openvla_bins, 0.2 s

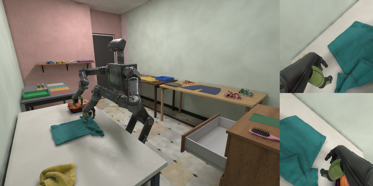R -575 115 1279, 10 94 33, -80 27 -53, 18, tips 15 24 124, 16 70 125, 6 43 74, -10 40 66, -21 39 59. L -366 187 1003, 10 94 32, 80 -27 53, 18, tips 15 -24 124, 15 -70 125, 7 -44 74, -10 -40 66, -21 -39 59. Base. Camera 1370, -2 -96 -27

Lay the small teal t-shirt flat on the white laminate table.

136 141 130 132 129 123 48 128 128 128 128 128 128 128 128 128 128 128 128 128 128 128 126 138 140 132 130 123 49 128 128 128 128 128 128 128 128 128 128 128 128 128 128 128 128 128 128
